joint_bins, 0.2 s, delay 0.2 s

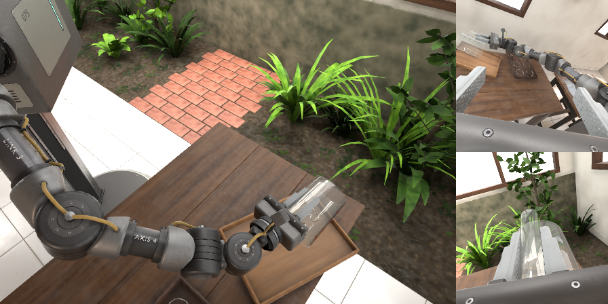R joints 56 50 -74 51 11 38 -105, 753 -448 188, 82 57 -6, 57 -82 0, 22. L joints 92 39 -32 135 -63 10 -35, 388 51 566, 19 -94 -29, -92 -28 29, 110. Torso joints 724. Camera 555 -786 768, 3 65 -76, 100 -8 -3

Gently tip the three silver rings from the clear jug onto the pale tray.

121 124 137 122 137 136 130 1 128 128 128 128 128 128 128 255 128
